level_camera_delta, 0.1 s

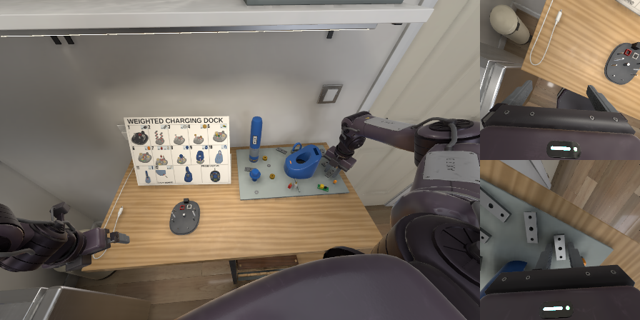R 426 650 502, 0 100 0, 60 0 -80, 30. L -389 537 142, -10 97 22, 92 0 40, 110. Base. Camera 673, 0 75 67, 100 0 0

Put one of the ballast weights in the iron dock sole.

R500500500500500500470 L500500500500500500500 B500500500
